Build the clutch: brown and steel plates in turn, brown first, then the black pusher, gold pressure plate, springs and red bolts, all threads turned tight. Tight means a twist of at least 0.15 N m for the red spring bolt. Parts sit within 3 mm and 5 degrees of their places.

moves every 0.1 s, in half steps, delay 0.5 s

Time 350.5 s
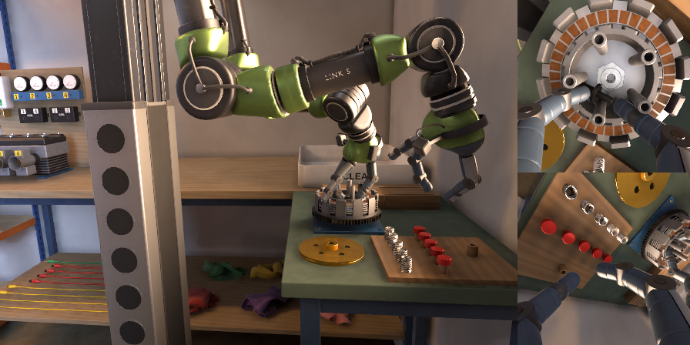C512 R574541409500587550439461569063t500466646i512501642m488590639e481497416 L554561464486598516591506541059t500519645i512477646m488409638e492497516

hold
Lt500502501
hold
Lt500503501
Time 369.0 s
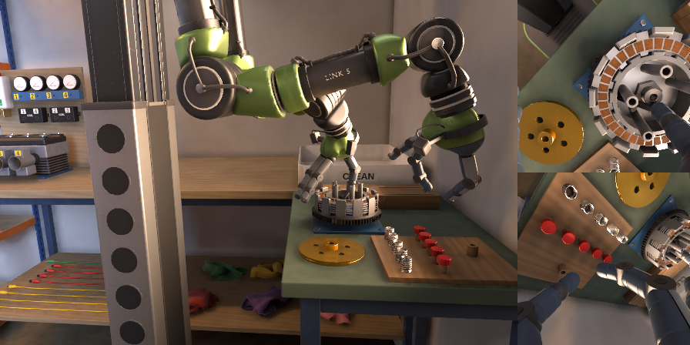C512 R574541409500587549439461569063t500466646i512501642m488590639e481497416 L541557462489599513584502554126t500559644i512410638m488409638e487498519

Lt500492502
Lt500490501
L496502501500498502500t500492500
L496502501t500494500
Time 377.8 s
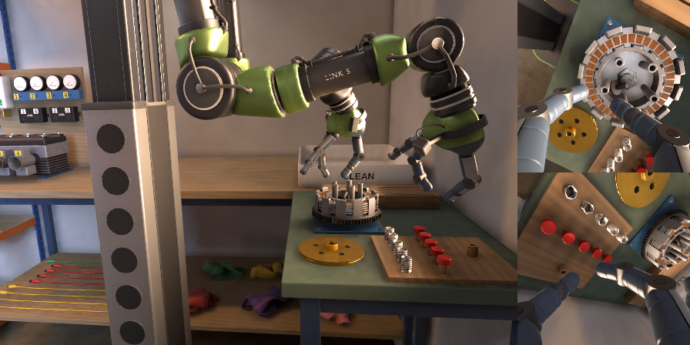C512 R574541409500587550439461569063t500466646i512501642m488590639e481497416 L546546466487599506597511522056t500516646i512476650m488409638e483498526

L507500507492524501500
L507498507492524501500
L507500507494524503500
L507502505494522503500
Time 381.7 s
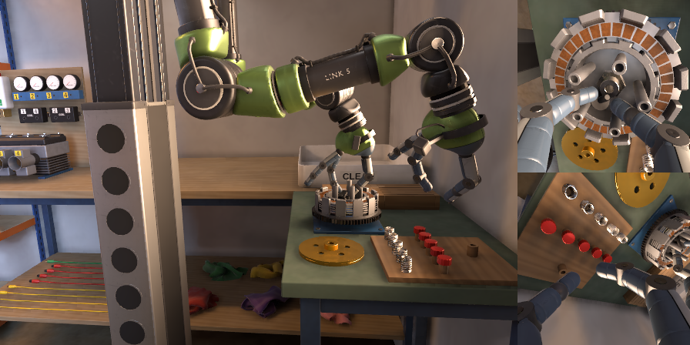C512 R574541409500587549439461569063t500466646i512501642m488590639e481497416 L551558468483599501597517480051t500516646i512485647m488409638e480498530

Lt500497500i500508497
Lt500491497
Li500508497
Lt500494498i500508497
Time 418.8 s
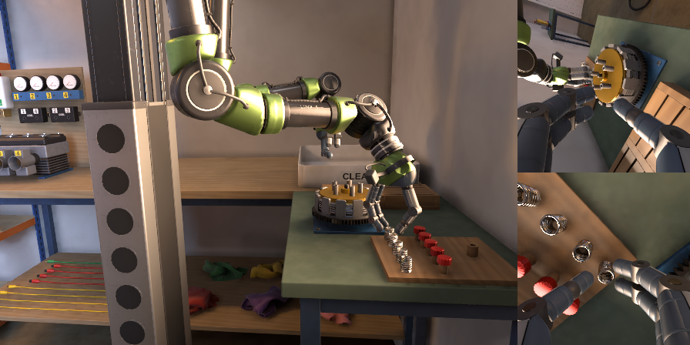C512 R567570436500600500431500573019t500481645i512517647m488518647e474498422 L550539508498548412486587548020t500519646i512482646m488482647e470498526

R498482498t500507497i500496498m500495498
R498464502t500510496i500496497m500494497
R494444517t500507497i500497498m500495498
R491430536i500496498
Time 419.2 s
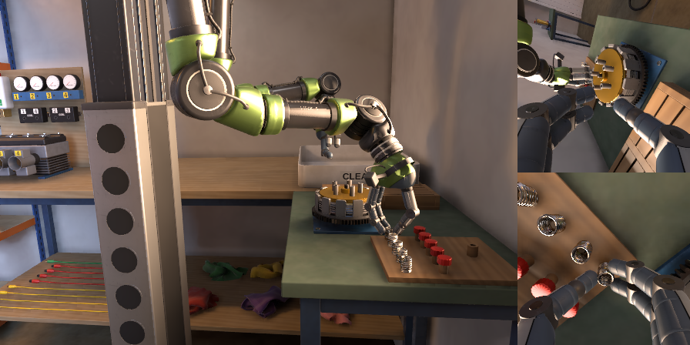C512 R567570436500600500431500573011t500485646i512513647m488514647e474498422 L549539508498548412486587548020t500519646i512482646m488482647e470498526

R487420554
R484414565502500502500i500495498m500494497
R484412575t500507497m500493497
R482418581502500504500t500508497i500494498m500492497
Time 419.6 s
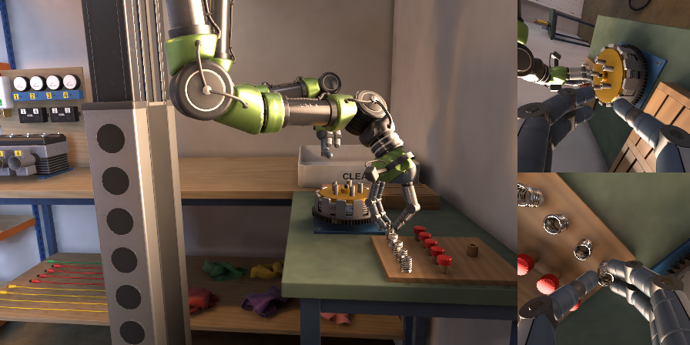C512 R567567436500600500431500573009t500486645i512512647m488513647e474498422 L550539508498548412486587548020t500519646i512482646m488482647e470498526

R482436591502500504500
R480462595502502504500
R482496591504502503500
R484522577
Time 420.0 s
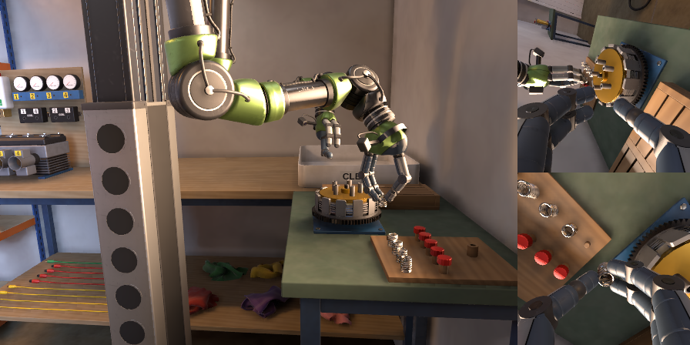C512 R565553446500600500431500573009t500487645i512512646m488513647e474498422 L549539508498548412486587548020t500519646i512482646m488482647e470498526

R488526548
hold
hold
hold
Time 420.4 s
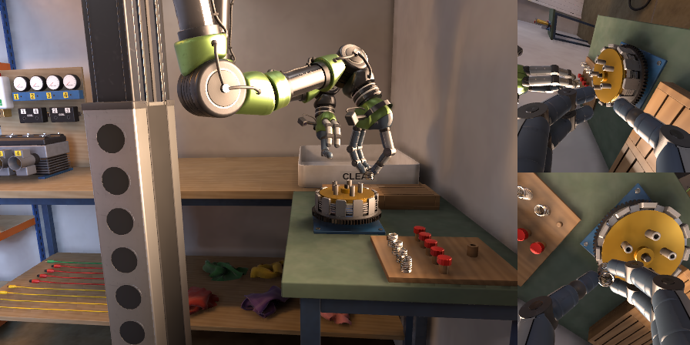C512 R562543462498600501432498573009t500487645i512512646m488513646e478498426 L549539508498548412486587548020t500519646i512482646m488482647e470498526

R498504498
R498508500498500498500
R498516500
R498522500
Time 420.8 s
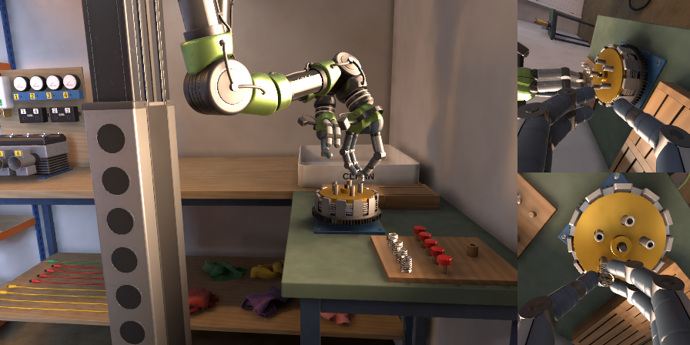C512 R560546470497600502432497573009t500487645i512512646m488513646e481497430 L550539508498548412486587548020t500519646i512482646m488482647e470498526

R498528498
R498530498
R498520498
hold
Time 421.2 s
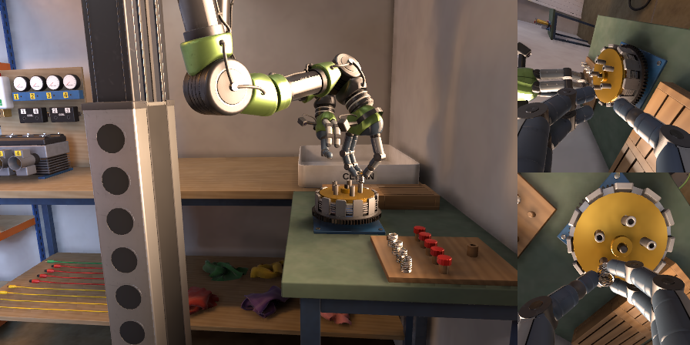C512 R560547470498600502432497573009t500487645i512512646m488513646e481497430 L549539508498548412486587548020t500519646i512482646m488482647e470498526

hold
hold
R498500500t500506498i500495498m500494498
Rt500502499i500498499m500498499
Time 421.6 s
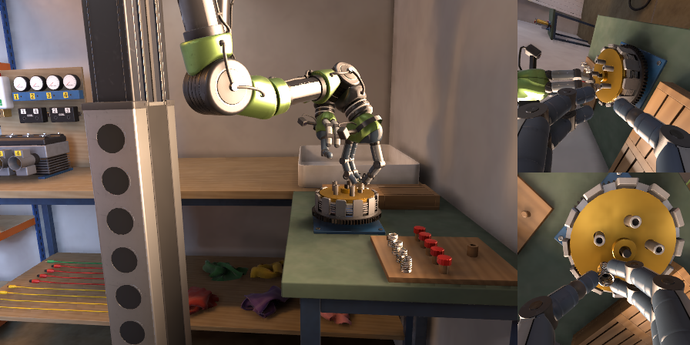C512 R560552470498600501432498573009t500487645i512512646m488513646e481497430 L549539508498548412486587548020t500519646i512482646m488482647e470498526

R498496500t500499500i500501500m500501500
R498488500t500498500i500502500m500502500
R498474498t500497500i500503500m500503500
R497464494t500496500i500504500m500504500
R502466467500496500500t500491500i500510500m500508500
R506478435502492500500
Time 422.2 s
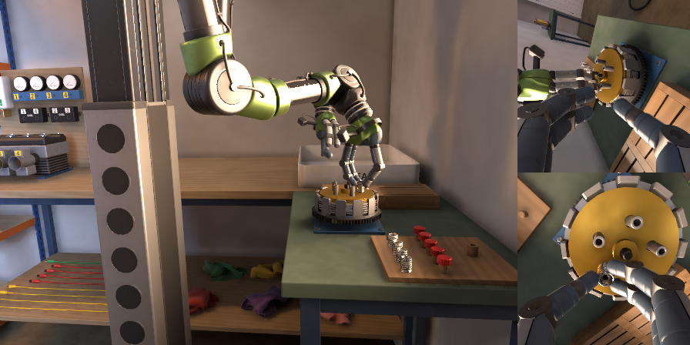C512 R560553470498600501432498573010t500486645i512512646m488514647e481497430 L549539508498548412486587548020t500519646i512482646m488482647e470498526

R510496406502488500500
R510514392502486500500
R510534390500484498500m500501500
R510548394498484498500
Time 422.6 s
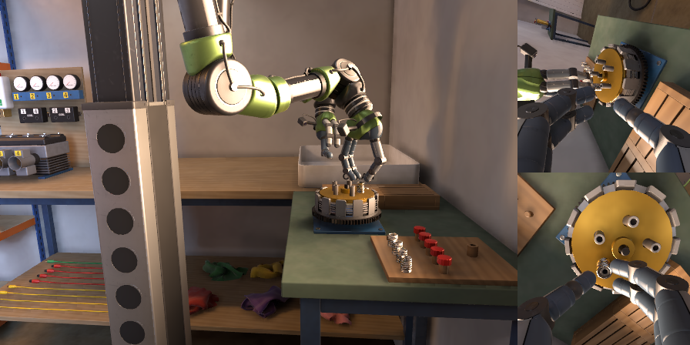C512 R560549470498600501432498573017t500482645i512516646m488518647e481497430 L549539508498548412486587548020t500519646i512482646m488482647e470498526

R509558398498486496500
R509562402498490496500
R508560408498492496500t500500501
R510552418496494497500
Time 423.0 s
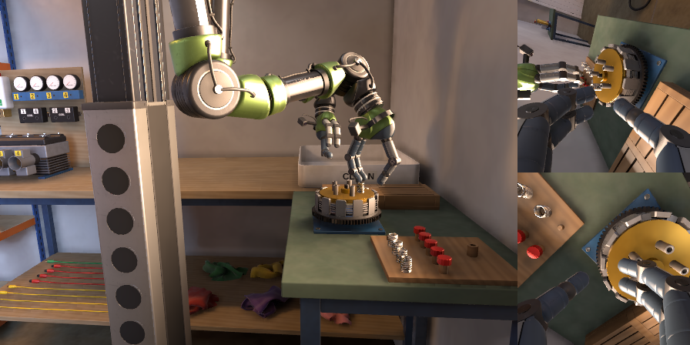C512 R562549454498600503427497568031t500475645i512524646m488523647e476498424 L549539508498548412486587548020t500519646i512482646m488482647e470498526

R505532445
R501514474498498498500
hold
R498500500
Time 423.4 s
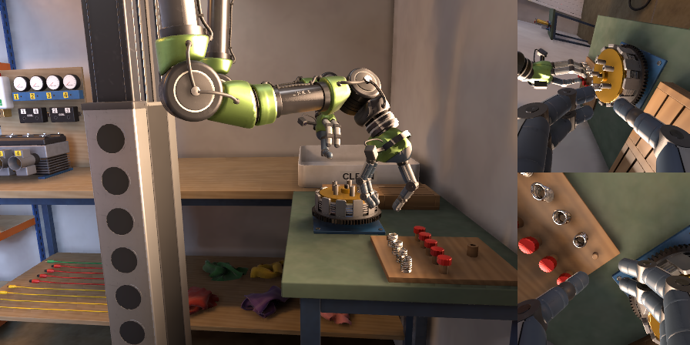C512 R564559436499600502421498562031t500475645i512524646m488524647e470498420 L549539508498548412486587548020t500519646i512482646m488482647e470498526

hold
R498502500t500505500i500496500m500495500
R498512500t500506500i500495500
R500526500t500506500m500495500
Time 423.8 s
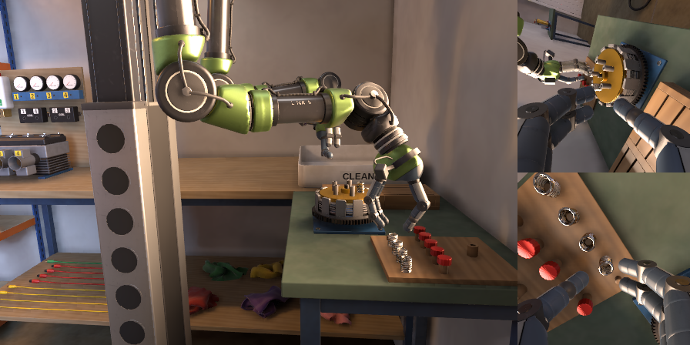C512 R566564427500600500420500560031t500475646i512524646m488524647e468498419 L549539508498548412486587548020t500519646i512482646m488482647e470498526

R498532500t500506500i500495500m500494500
R498528500t500506500i500495500m500495500
R498518500t500506500i500495500m500494500
Rt500506500i500495500m500494500
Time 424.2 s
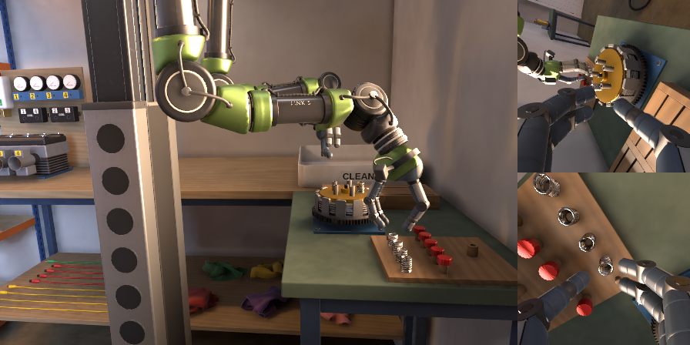C512 R566565427500600500420500560027t500478646i512522646m488522647e468498419 L549539508498548412486587548020t500519646i512482646m488482647e470498526

Rt500501500i500495500m500499500
Rt500503499i500499500m500498499
Rt500506497i500497499m500495498
R498496498t500510496i500495498m500492497
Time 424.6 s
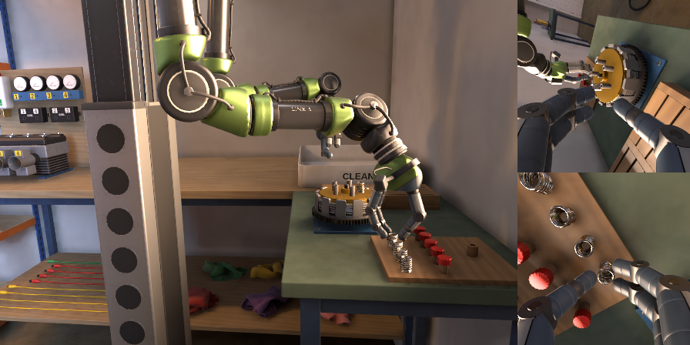C512 R566570427500600500420500560014t500485646i512517647m488515647e468498420 L549539508498548412486587548020t500519646i512482646m488482647e470498526

R498482498t500512495i500493497m500491497
R497464504t500510496
R491450525t500510496m500490496
R482444551
R475438574500500502500
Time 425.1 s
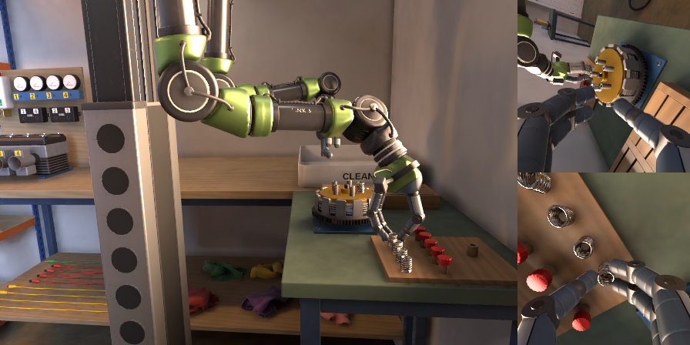C512 R566570427500600500420500560011t500486646i512514647m488514647e469498420 L549539508498548412486587548020t500519646i512482646m488482647e470498526

R471432588
R470430595502498504500
R470432599
R471440601
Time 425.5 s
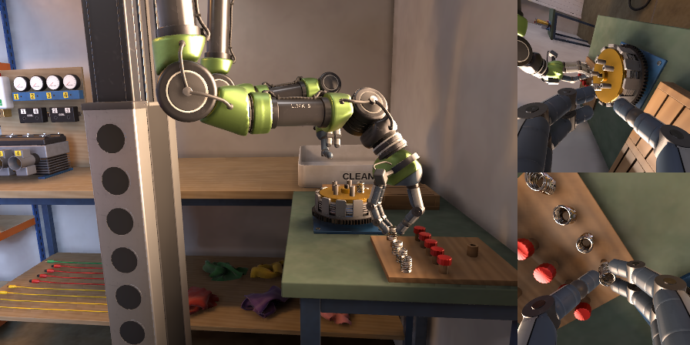C512 R565566428500600500420500560008t500488645i512514646m488514647e468498419 L550539508498548412486587548020t500519646i512482646m488482647e470498526

R471446605502500504500
R476460610
R480476613
R490500608502498502500
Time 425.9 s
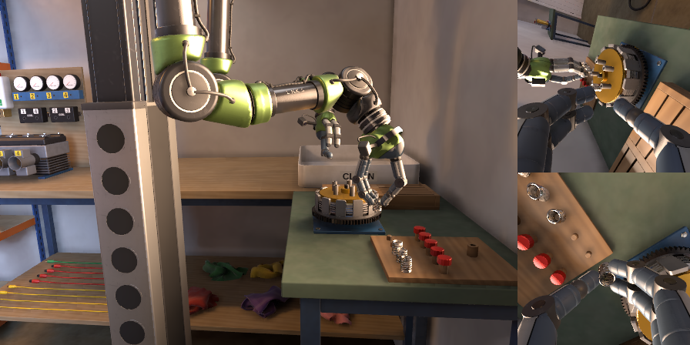C512 R561554443499600500420500560008t500488645i512514646m488514647e468498419 L549539508498548412486587548020t500519646i512482646m488482647e470498526

R498516593
R502518560
hold
hold
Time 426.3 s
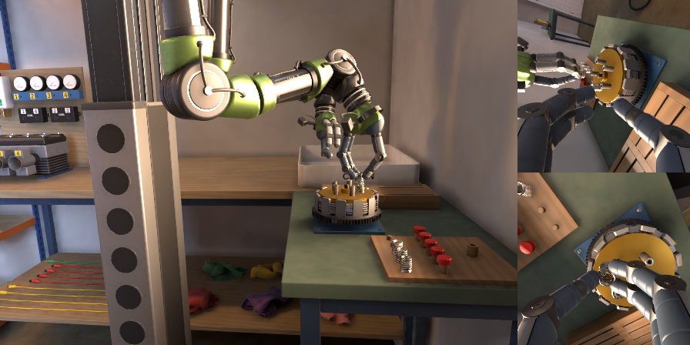C512 R556545461498600501419498559008t500488645i512514646m488514647e472498423 L549539508498548412486587548020t500519646i512482646m488482647e470498526

hold
hold
hold
hold
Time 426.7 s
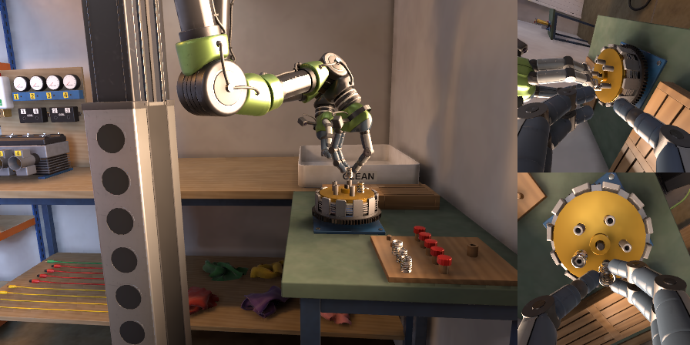C512 R556546478497600501419497559008t500488645i512514646m488514647e479497430 L550539508498548412486587548020t500519646i512482646m488482647e470498526

R498504498
R500510498500500498500
R500518498
R498524498
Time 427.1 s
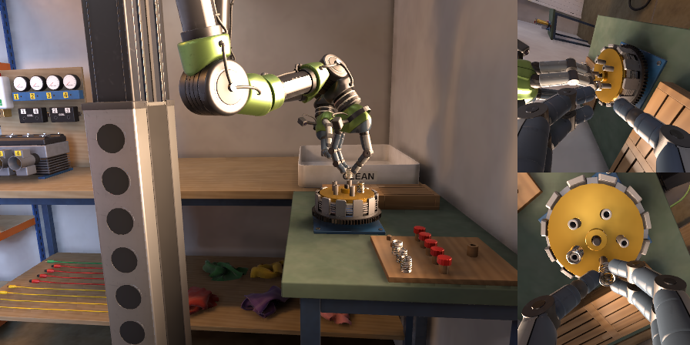C512 R556546479497600502419497559008t500488645i512514646m488514647e479497430 L549539508498548412486587548020t500519646i512482646m488482647e470498526

R498528498
R498528498
R498520498
hold
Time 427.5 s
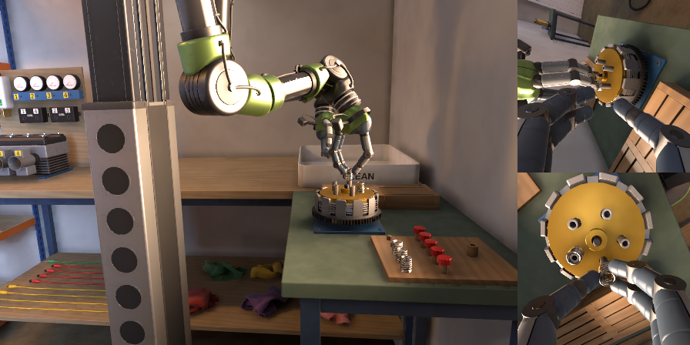C512 R556548479498600502419497559008t500488645i512514646m488514647e479497430 L549539508498548412486587548020t500519646i512482646m488482647e470498526

hold
hold
R498500500t500507498i500494498m500493498
Rt500502499i500498499m500497499
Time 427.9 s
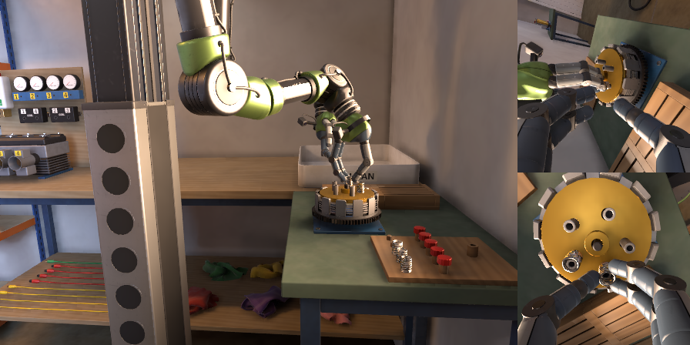C512 R556552478498600502419497559008t500488645i512514646m488514647e479497430 L549539508498548412486587548020t500519646i512482646m488482647e470498526

R498496500t500499500i500501500m500501500
R498488498t500498500i500502500m500502500
R498474498t500497500i500504500m500503500
R499464492t500496500i500504500m500504500
R503466463500506500500t500489500i500510500m500510500
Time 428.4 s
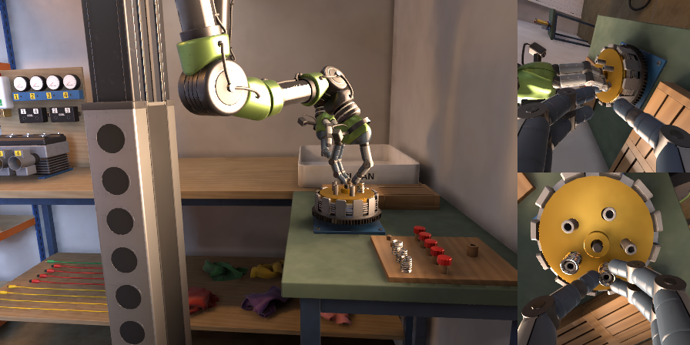C512 R556553478498600502419497559008t500488645i512514646m488514647e479497430 L549539508498548412486587548020t500519646i512482646m488482647e470498526

R507478427498510500500t500491500i500507500m500507500
R510492394498516500500
R512500377500516500500i500501500
R515514371500518498500
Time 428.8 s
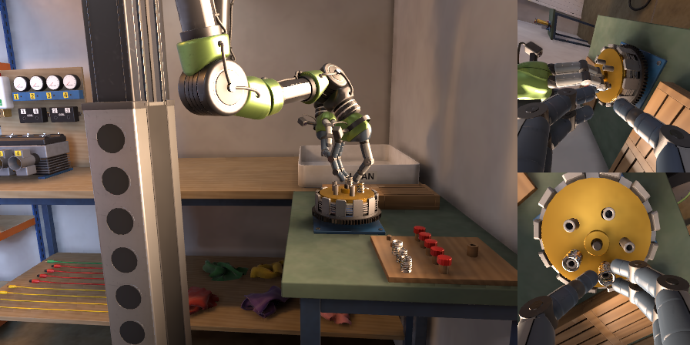C512 R556551479498600502419497559015t500485646i512517647m488516647e479497430 L549539508498548412486587548020t500519646i512482646m488482647e470498526

R516526373498516498500
R516538377498516498500
R515546379498514498500
R515552381498512498500
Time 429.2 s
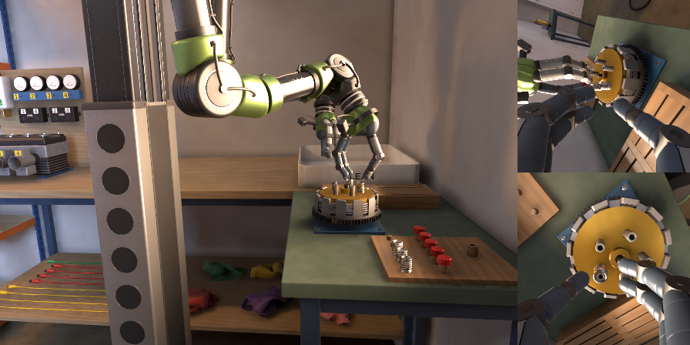C512 R558547466498600501423497564031t500475646i512524647m488524647e476498426 L549539508498548412486587548020t500519646i512482646m488482647e470498526

R513556383498508498500
R512554392498506496500
R512548404498504496500
R506530435
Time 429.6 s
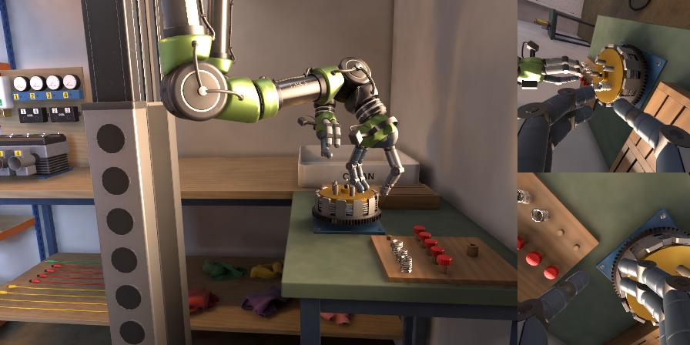C512 R561552444498600502430498571032t500475646i512524647m488524647e471498421 L549539508498548412486587548020t500519646i512482646m488482647e470498526

R502514467
hold
hold
hold
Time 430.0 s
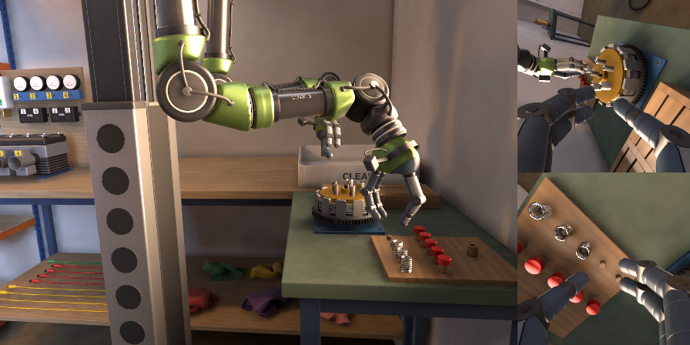C512 R563562424499600501433498575032t500475646i512524647m488524647e468498419 L549539508498548412486587548020t500519646i512482646m488482647e470498526

hold
R500512500t500505500i500496500m500494500
R500526500498500500500t500506500i500495500
R500532500t500506500i500495500m500494500
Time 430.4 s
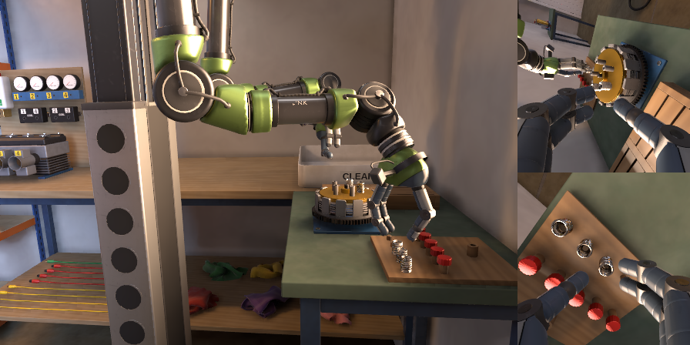C512 R564565417500600501434499575032t500475646i512524647m488524647e468498419 L549539508498548412486587548020t500519646i512482646m488482647e470498526

R498528500t500506500i500495500m500493500
R498516502t500506500i500495500m500493500
Rt500506499i500495500m500493499
R498500500t500506500i500495500m500493499
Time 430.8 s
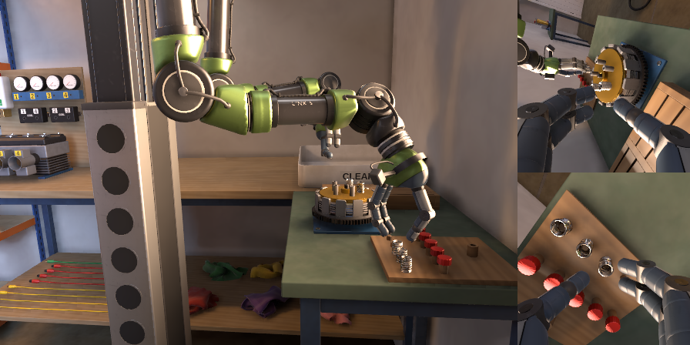C512 R564565418500600500434500575030t500476646i512523647m488523647e468498419 L549539508498548412486587548020t500519646i512482646m488482647e470498526

Rt500501500i500495500m500498499
Rt500502499i500499499m500498499
R498496500t500506497i500497498m500495498
R498482500t500510496i500495498m500492497
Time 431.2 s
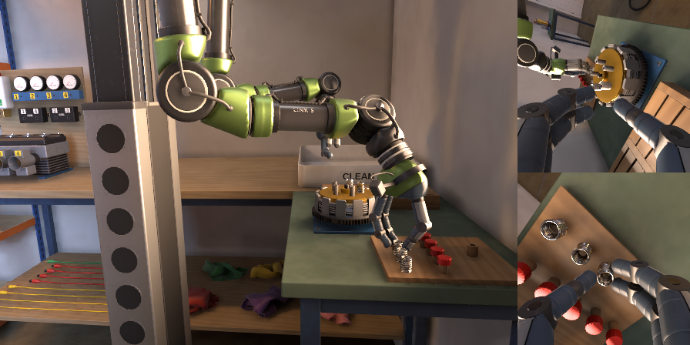C512 R564570418500600500434500575013t500485646i512516647m488514647e469498419 L549539508498548412486587548020t500519646i512482646m488482647e470498526

R497464504i500494498
R491450527m500492497
R487440554i500493498
R480434581
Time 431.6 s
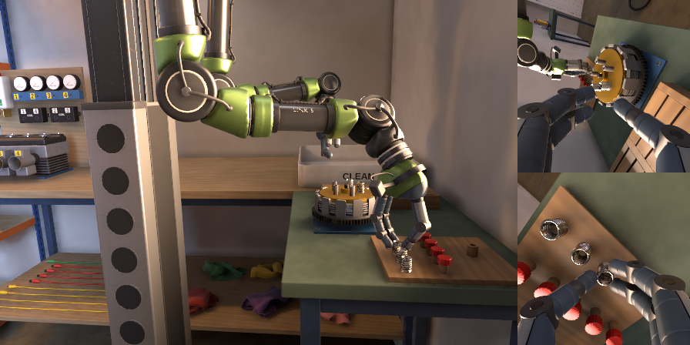C512 R564570418500600500434500575011t500485646i512514647m488513647e469498419 L549539508498548412486587548020t500519646i512482646m488482647e470498526

R478430596502500502500m500492497
R475430604t500509496i500492497m500491497
R474436608
R470448613502498504500
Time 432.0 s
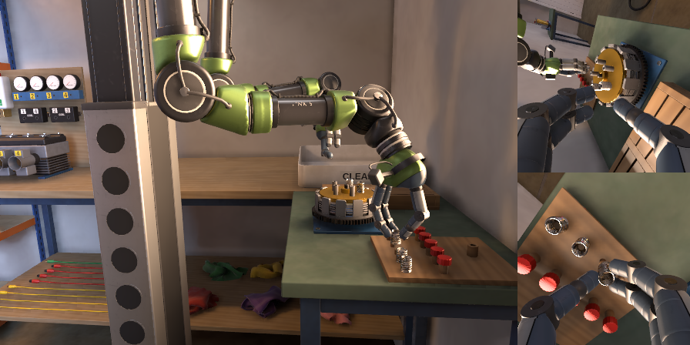C512 R564564420500600500434500575009t500487645i512514647m488512647e468498419 L549539508498548412486587548020t500519646i512482646m488482647e470498526

R471462615504498503500
R472478613
R475492600504500503500
R483500569
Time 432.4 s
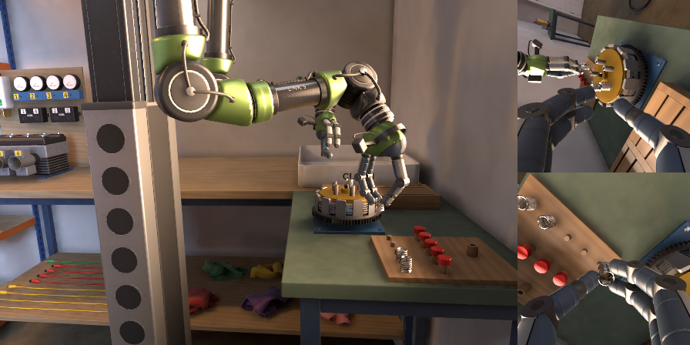C512 R561554434500600500434500575008t500487645i512514647m488512647e468498419 L549539508498548412486587548020t500519646i512482646m488482647e470498526

hold
Rt500505498i500495498m500494498
hold
hold
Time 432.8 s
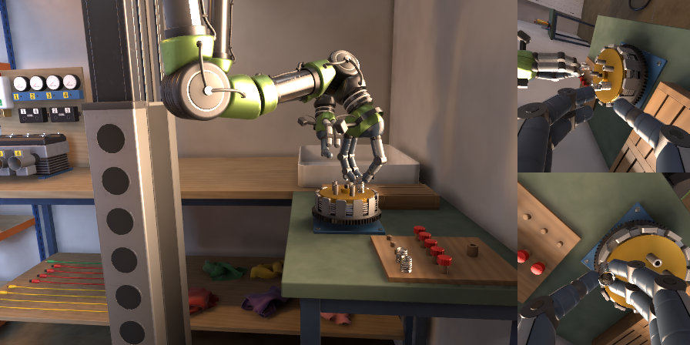C512 R555546457498600501433498574008t500488645i512514647m488512647e472498422 L549539508498548412486587548020t500519646i512482646m488482647e470498526

R498498498t500506498
hold
R498502500502500500500
R498508500
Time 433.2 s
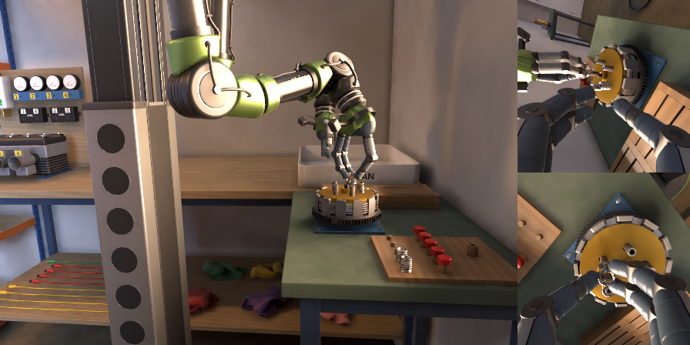C512 R554547463497600502433496575009t500487645i512514647m488512647e474498424 L550539508498548412486587548020t500519646i512482646m488482647e470498526

R498516500
R498522498502500498500
R496528499
R496528499
R498520500
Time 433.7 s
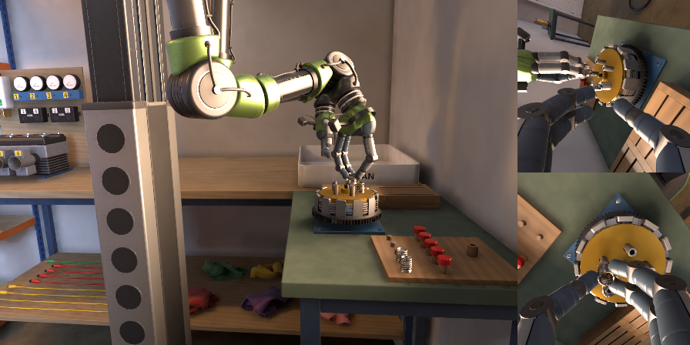C512 R554546463497600502433496575009t500487645i512514646m488512647e474498424 L549539508498548412486587548020t500519646i512482646m488482647e470498526

hold
hold
hold
R498500498t500505498i500496498m500495498
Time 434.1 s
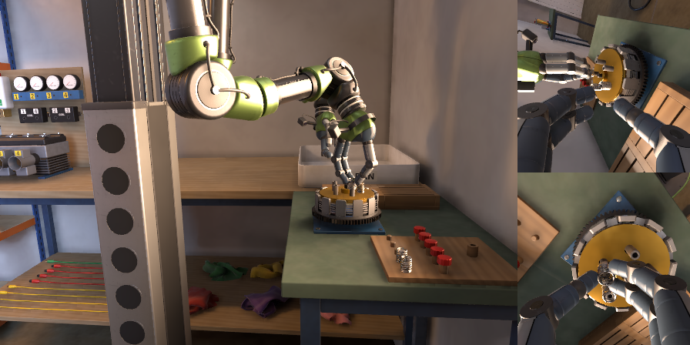C512 R554550463498600504433496575009t500487645i512514646m488512647e473498424 L549539508498548412486587548020t500519646i512482646m488482647e470498526

Rt500502500i500499500m500498500
R498498498t500499500i500501500m500501500
R498490500t500498500i500502500m500502500
R498476500t500497500i500503500m500503500
R499464494t500496500i500504500m500504500
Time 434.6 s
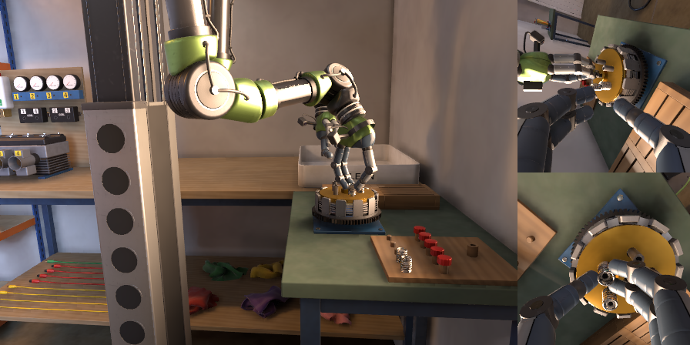C512 R554553463498600504433496575009t500487645i512514646m488512647e473498424 L549539508498548412486587548020t500519646i512482646m488482647e470498526

R504466467t500491500i500509500m500511499
R508476436i500507500m500509499
R514494407498500500500
R516508393
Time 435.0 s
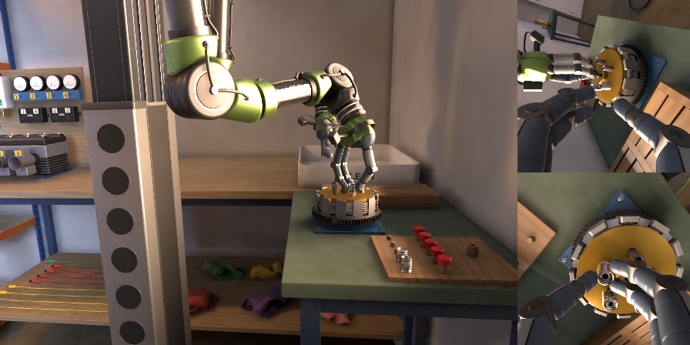C512 R554553463498600504433496575012t500485646i512515647m488513647e473498424 L549539508498548412486587548020t500519646i512482646m488482647e470498526

R520524387498500498500t500499500
R518536389496500499500
R516544391496500497500
R514548393
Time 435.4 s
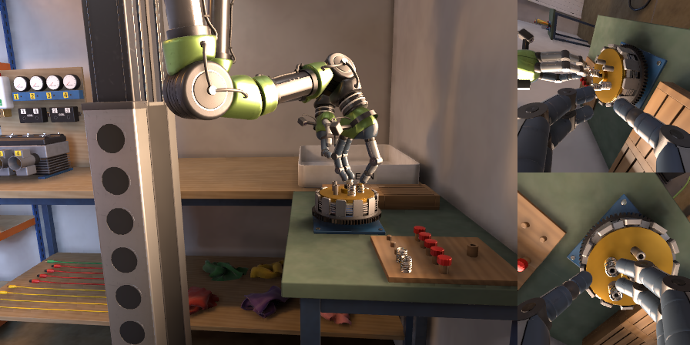C512 R555547459498600504433496574027t500477646i512522647m488521647e472498422 L549539508498548412486587548020t500519646i512482646m488482647e470498526

R514550393496502497500
R515548395
R513544399
R511538412498500496500
